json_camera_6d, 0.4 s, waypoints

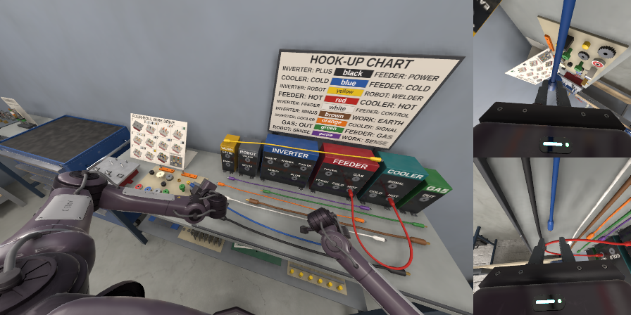R 410 331 607, 65 61 46, 15 -69 71, 29. L -188 129 701, -58 -17 80, -52 83 -20, 16. Base. Camera 1609, 0 -75 -66
{"right": {"position": [0.410, 0.331, 0.607], "rotation": [-0.745, 0.394, 0.539, 0.146, -0.692, 0.707], "gripper": 0.029}, "left": {"position": [-0.188, 0.129, 0.701], "rotation": [0.628, 0.529, 0.571, -0.519, 0.831, -0.200], "gripper": 0.016}, "base": [0.000, 0.000, 0.000]}

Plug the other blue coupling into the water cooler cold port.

{"right": {"position": [0.406, 0.338, 0.617], "rotation": [-0.737, 0.383, 0.558, 0.179, -0.685, 0.706], "gripper": 0.029}, "left": {"position": [-0.196, 0.123, 0.699], "rotation": [0.625, 0.509, 0.592, -0.514, 0.839, -0.179], "gripper": 0.000}, "base": [0.000, 0.000, 0.000]}
